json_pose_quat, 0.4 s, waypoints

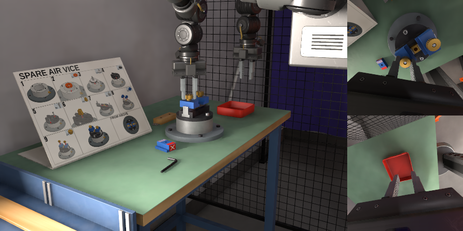R 438 -342 161, 0 0 -100, -99 12 0, 32. L 500 36 146, 1 0 -100, -77 -64 0, 27. Base. Camera -113 1111 427, 51 -81 -27, -85 -53 -2
{"right": {"position": [0.438, -0.342, 0.161], "rotation": [0.001, 0.664, -0.748, 0.001], "gripper": 0.032}, "left": {"position": [0.500, 0.036, 0.146], "rotation": [0.000, -0.905, 0.425, -0.003], "gripper": 0.027}, "base": [0.000, 0.000, 0.000]}

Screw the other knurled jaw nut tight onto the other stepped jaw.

{"right": {"rotation": [0.000, 0.667, -0.745, -0.001]}, "left": {"position": [0.499, 0.036, 0.147], "rotation": [0.001, -0.624, 0.782, -0.004], "gripper": 0.012}, "base": [-0.001, 0.000, 0.000]}
